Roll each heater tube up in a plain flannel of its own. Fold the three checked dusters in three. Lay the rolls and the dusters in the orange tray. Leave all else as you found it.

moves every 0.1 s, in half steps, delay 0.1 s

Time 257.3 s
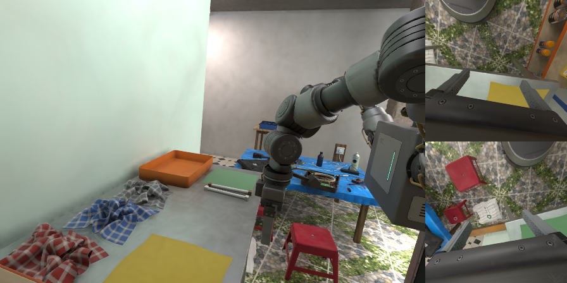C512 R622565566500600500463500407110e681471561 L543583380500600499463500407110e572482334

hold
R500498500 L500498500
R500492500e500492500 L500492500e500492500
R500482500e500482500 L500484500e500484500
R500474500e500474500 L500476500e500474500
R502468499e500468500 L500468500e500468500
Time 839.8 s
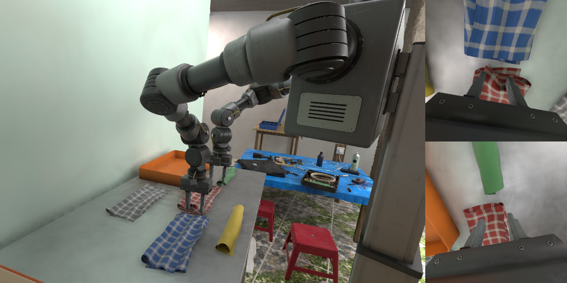C512 R513602500500600500596500471048e556495523 L491612448501600500404501529045e466503408

L507508497
L507508497499500498504
L509508495
L509508495499500498505
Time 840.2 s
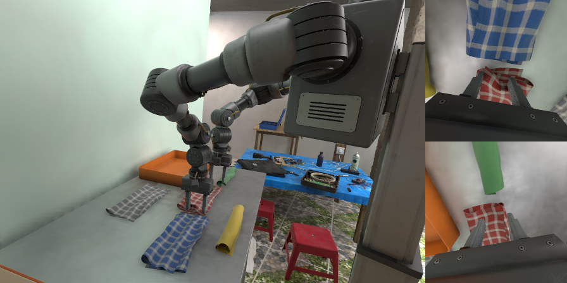C512 R512602500500600500596500471048e556495523 L492612448501600500404501529053e466504408

L509508495
L506508498
L506508498
hold
L507506497
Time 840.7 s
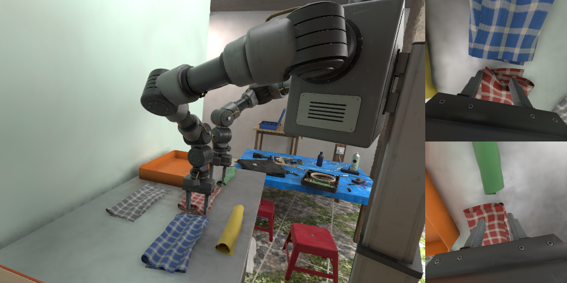C512 R512602500500600500596500471048e556495523 L493612448500600500404500529058e466504409

L506504495
L505498496
L505488496
L504476499
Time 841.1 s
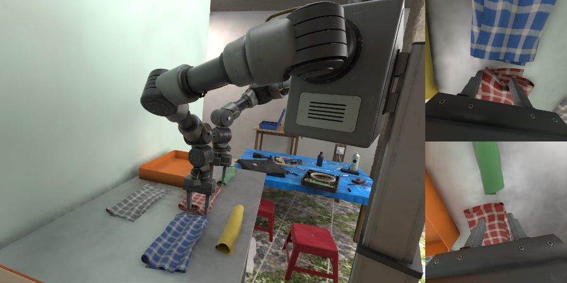C512 R512602500500600500596500471048e556495523 L494611447501600500404501529058e466503408

L504464499500500500500
L504460499501500502500
L503462497e493468503
L502470499
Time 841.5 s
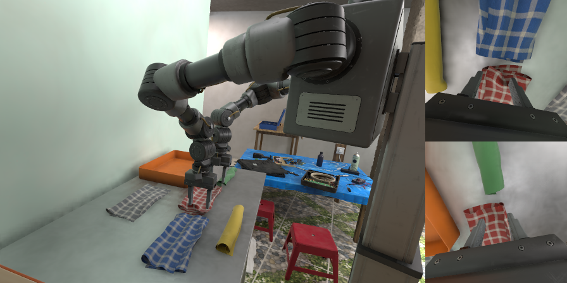C512 R512602500500600500596500471048e556495523 L495604447500600500404500529058e464498408

L502480499
L502490499
hold
hold
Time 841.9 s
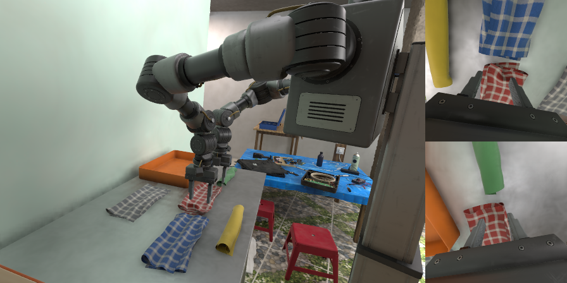C512 R512602500500600500596500471048e556495523 L495600447500600500404500529058e463495408

hold
R501498489 L504498492
R505496475 L506496479
R509492454 L511494463
R511490437 L515492449
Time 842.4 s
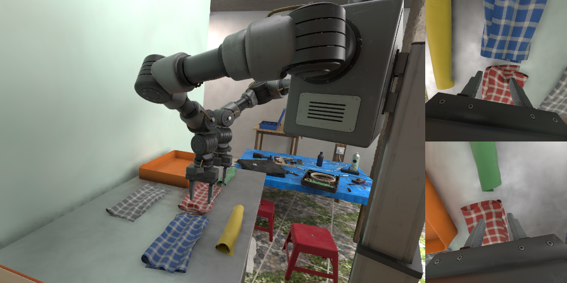C512 R513601497500600500596500471048e555495523 L496600444500600500404500529058e463495407

R514488419 L521490434
R518486408500500500506e475502469 L523490424
R520484401e468498461 L525490420
R522484397 L527488416
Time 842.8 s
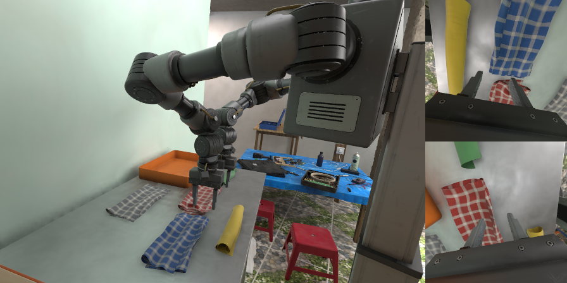C512 R516598480500600500596500471049e552496518 L500598430500600500404500529058e459495400

R523486401 L530488419
R525488407 L531488424498500501496e492506481
R524488419 L530490432e497504493
R523490433 L529492443e499508496
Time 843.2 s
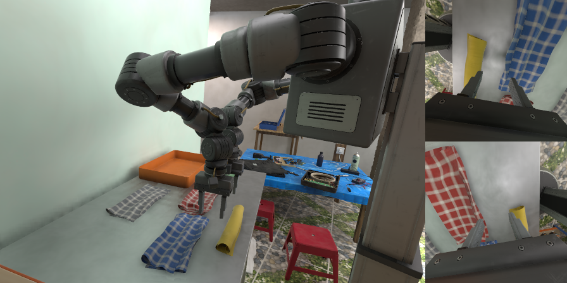C512 R522595457500600500596500471054e544497506 L508595411500600500404500529058e456497394

R522494451 L526496459e501510502
R523498468 L523498474
R522504482 L521504485
R521510491 L524510491
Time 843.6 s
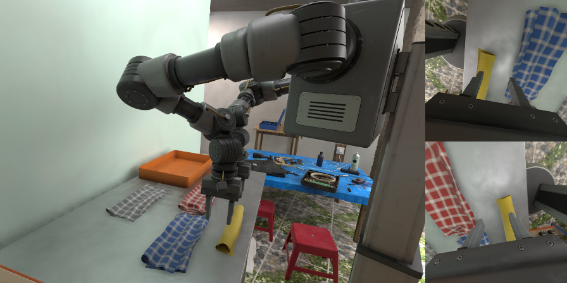C512 R526594449500600500596500471054e542498502 L512594405500600500404500529054e457499394

R521514494 L521516494
R519518495 L519518495
R516522495 L516522495
R515524496 L513524497e507536489
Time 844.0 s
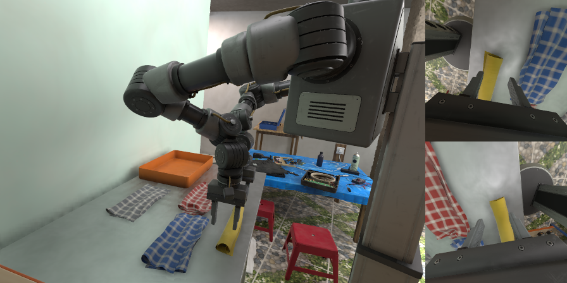C512 R530598448500600500596500471054e543502501 L517598403500600500404500529054e460505397

R509524498 L509524498e505540478
R506522501 L504522499e502532477
R503522500 L502522499
R500522500 L502522499
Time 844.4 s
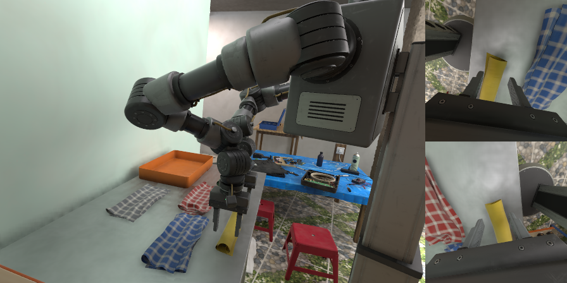C512 R532603448500600500596500471054e544505501 L518603403500600500404500529054e461511394

R500522500 L500522500
R502522499 L501522502
R502522499 L500520500
R500520500 L500518500
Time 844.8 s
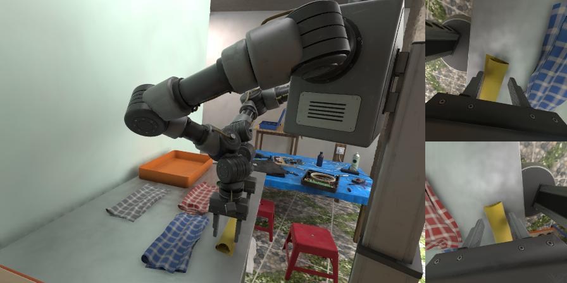C512 R532608448500600500596500471054e545510500 L518608403500600500404500529054e462515391

R500514500 L500514500
R500508500 L501510502
hold
hold
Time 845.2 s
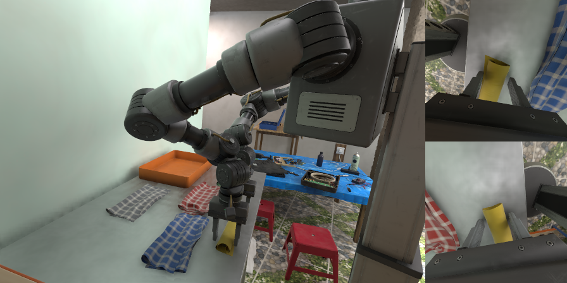C512 R532610448500600500596500471054e545511499 L518610403500600500404500529054e462517389

hold
R500500500500500500497 L502500499502500499497
R503502500 L503502497
R504502499 L503502497500500500500
R504502499500500500497 L504502499500500500497
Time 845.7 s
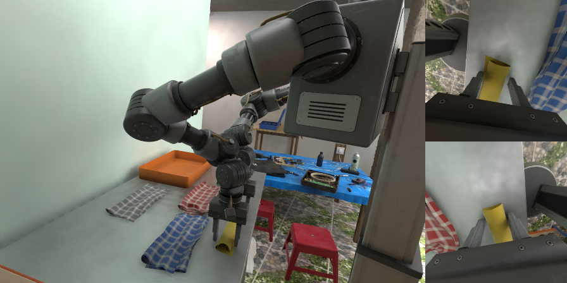C512 R532611448500600500596500471051e546511499 L518611403500600500404500529051e462517389

L503500500500500500497
R502500499500500500497
L500500500500500500497
R500500500 L500500500
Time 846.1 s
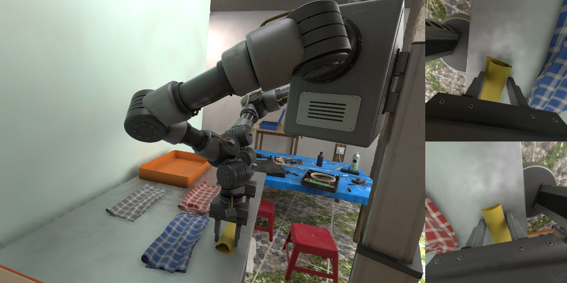C512 R533611447500600500596500471045e546512499 L519611403500600500404500529045e462518389

hold
hold
hold
R500500500500500500497 L500500500500500500497
hold
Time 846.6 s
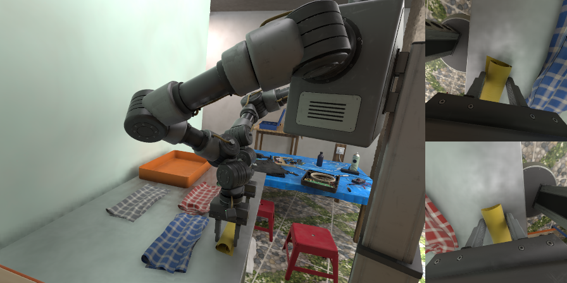C512 R533611448500600500596500471045e546512499 L519611403500600500404500529045e462518389

L500500500500500500497
R500500500500500500497
L500500500500500500497
R502500499500500500497
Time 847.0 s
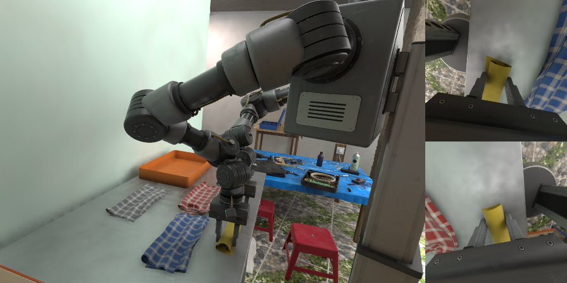C512 R532611448500600500596500471039e546512499 L519611403500600500404500529039e462518389

L500500500500500500497
R500498500500500500497
L500500500500500500497
R500500500500500500497
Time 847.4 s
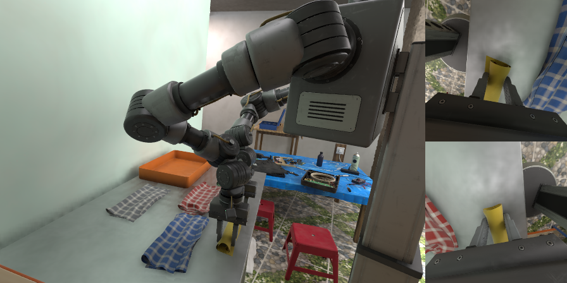C512 R533611447500600500596500471033e546512499 L519611403500600500404500529030e462518389

L502500499500500500497
R500500500500500500497
L500500500500500500497
R500500500500500500497
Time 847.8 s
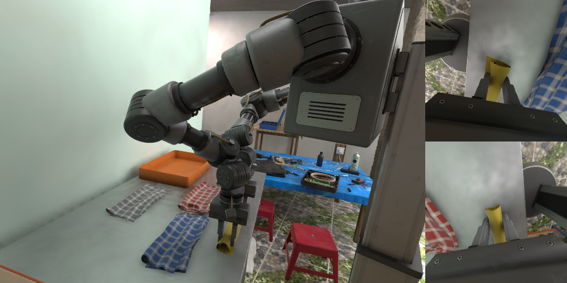C512 R533611447500600500596500471028e546512499 L519611402500600500404500529027e462518389

L501498502500500500497
R500500500500500500497
L500500500500500500497
R500502500500500500497
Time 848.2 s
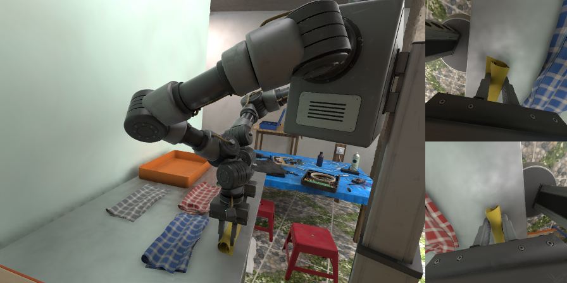C512 R533610448500600500596500471025e545512499 L519611403500600500404500529024e462518389

hold
hold
hold
R502496499 L500496500
R500492500 L500492500
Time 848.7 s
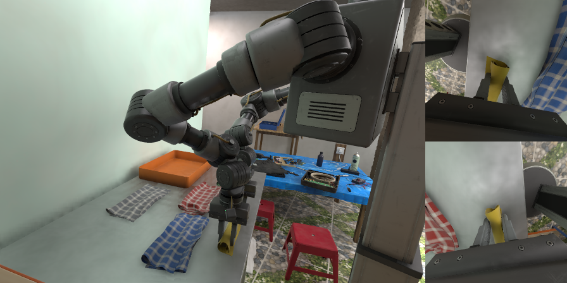C512 R533610447500600500596500471024e545511499 L519611402500600500404500529024e462517389

R500486500500500500497 L498486501
R500480500e492482499 L498480501
R498476501 L500476500
R497474500 L498472501
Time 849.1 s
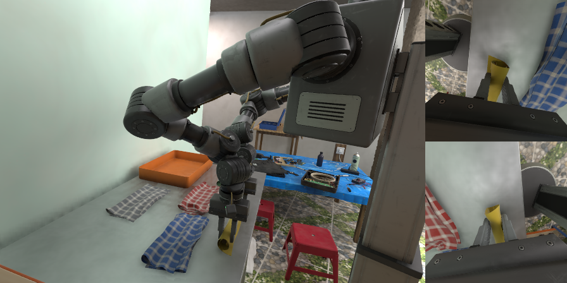C512 R532607448500600500596500471024e544508500 L518607403500600500404500529024e462515390

R497472500 L498472501
R498472501 L497474503
R498472507499502498500 L496472508500502500500
R499472514499504498500 L495472517
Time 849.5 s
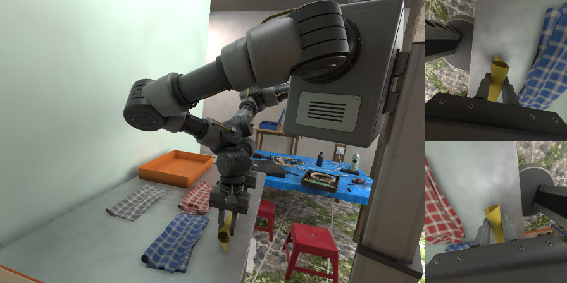C512 R532601448500600500596500471024e543504501 L518601403500600500404500530024e461510393

R500468526500506500500 L494468531500506500500
R503466536500508500500 L491466543498508501500
R504464546500510500500 L489462553498510501500
R505464553500512500500 L489462563500512500500
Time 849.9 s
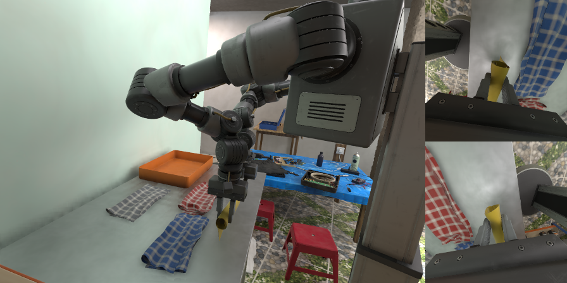C512 R532594455500600500594500465024e546498508 L516594411500600500406500534024e461502400

R505462557500512500500 L486462568500512500500e502446534
R504462559500512500500 L487464570501512502500e506450536
R505466557499512498500 L487466567501512502500e507456531
R506468555499512498500 L489468566502512499500e506460523
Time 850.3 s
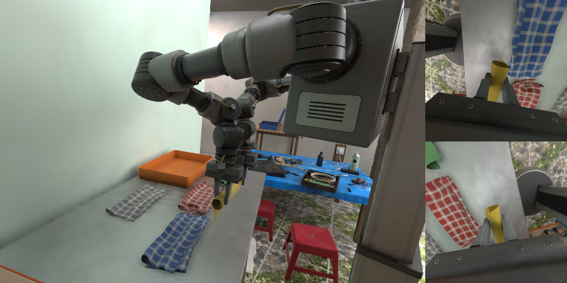C512 R533586468500600500590500457024e552491519 L513586426499600500410500543024e462492407

R506472549500512500500 L490472557502512499500e508468519
R503476542500510500500 L491476549500510500500
R501484530500506500500 L494482533500506500500
R502490519500504500500 L496490521500504500500
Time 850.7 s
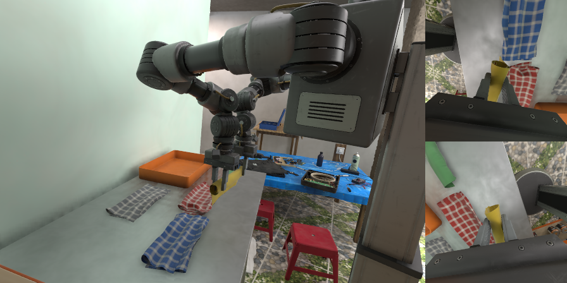C512 R534581477500600500587500451024e557486526 L511581436500600500413500549024e463486411

R502496509 L499496511
hold
hold
hold
hold
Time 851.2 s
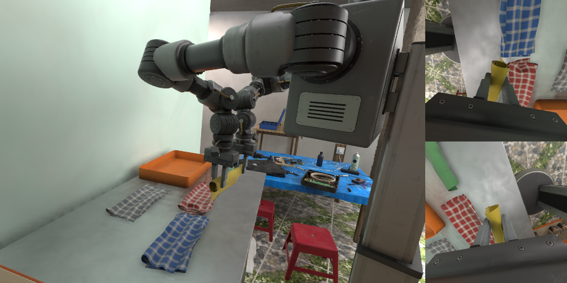C512 R534580478500600500587500450024e558486527 L511580438500600500413500550024e463485411

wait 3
B500500499
B500500498
B500500496
B500500494
B501500492
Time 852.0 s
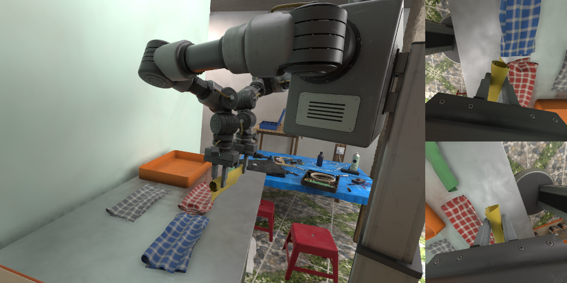C512 R535580479500600500586500449024e559486528 L511580438500600500414500551024e464485413

B501500490
B500500488
B500500487
B501500486
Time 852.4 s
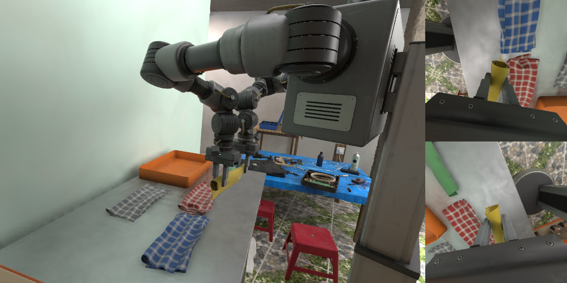C512 R537580481500600500585500447024e562486529 L512581441500600500415500553024e464485416

B501500486
B501500485
B501500484
B501500483
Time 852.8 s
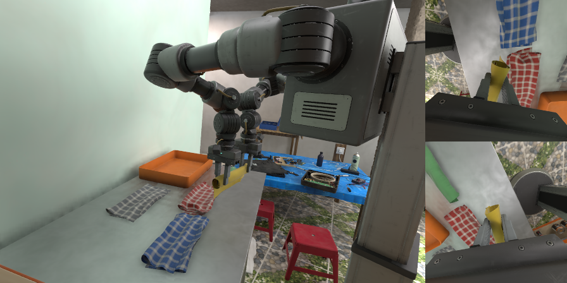C512 R541580484500600500582500443024e569486531 L514580445500600500418500557024e465485423

B500500482
B501500482
B501500482
B501500482
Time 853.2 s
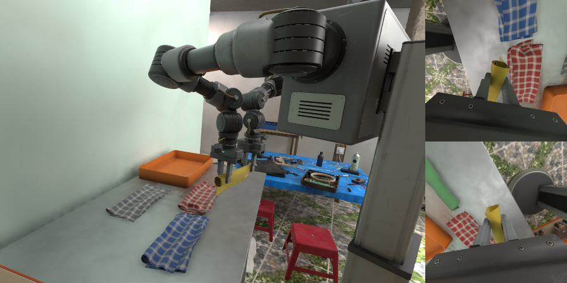C512 R545580487500600500579500439024e576486532 L516580450500600500421500561024e466485430

B500500482
B501500483
B501500484
B501500485
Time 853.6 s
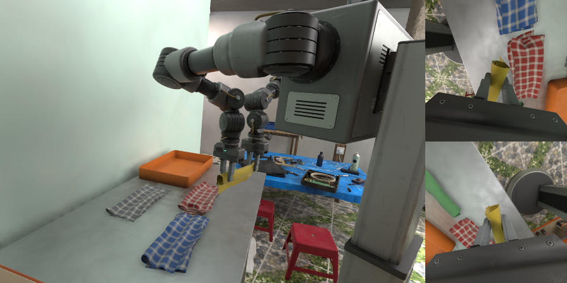C512 R549580489500600500576500435024e581486533 L519580454500600500424500565024e467485436

B500500486
B501500487
B501500488
B501500490
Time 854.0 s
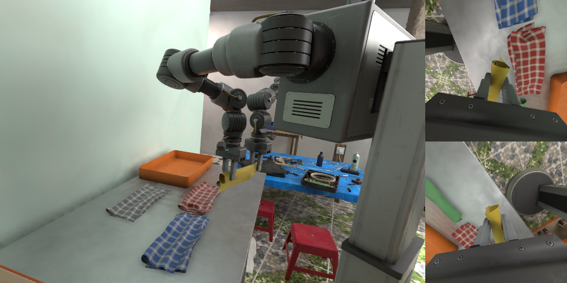C512 R553580491500600500573500432024e587486534 L521580457500600500427500568024e469485443

B500500491
B500500493
B500500494
hold
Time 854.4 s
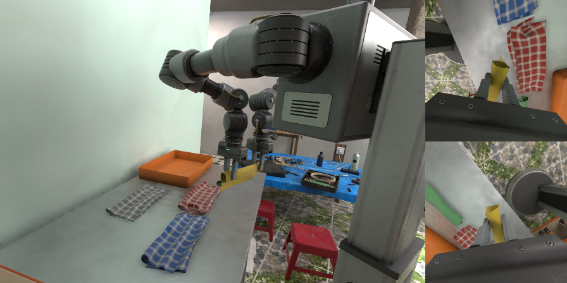C512 R555580492500600500572500430024e590486534 L522580459500600500428500570024e470485445

B500500498
hold
B500500498
B500500497
